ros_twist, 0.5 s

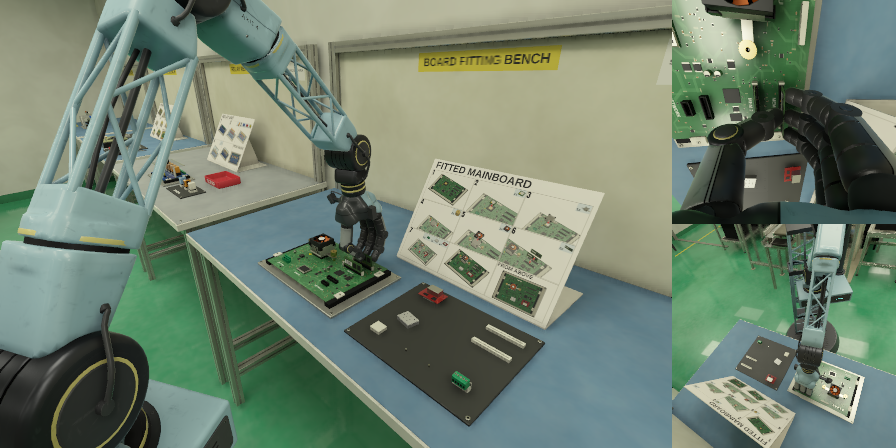R 719 -161 62, 12 -8 -99, 83 -54 15, 0, tips 0 -12 175, 30 8 177, 0 9 178, -30 9 177. Base. Camera -105 -378 527, 86 30 -41, 31 -95 -5

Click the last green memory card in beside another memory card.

twist: {linear: {x: 0.001, y: 0.000, z: -0.008}, angular: {x: 0.00, y: 0.00, z: 0.00}}
gripper: {position: 0.000}
thumb: {thumb_x: 0.000, thumb_y: 0.000, thumb_z: 0.000}
index: {index_x: 0.000, index_y: 0.000, index_z: 0.000}
middle: {middle_x: 0.000, middle_y: 0.000, middle_z: 0.000}
ring: {ring_x: 0.000, ring_y: 0.000, ring_z: 0.000}
cmd_vel: {linear: {x: 0.000, y: 0.000}, angular: {z: 0.000}}
